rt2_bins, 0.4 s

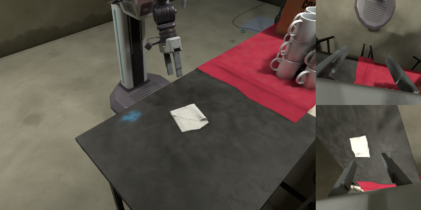R 604 -302 872, 45 -13 -88, -85 25 -47, 69. L 309 -15 970, 0 0 -100, 0 100 0, 104. Camera 1112 -846 1407, -54 48 -69, 67 75 0

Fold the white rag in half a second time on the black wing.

0 118 130 142 130 137 129 85 128 128 128 128 128 128 0
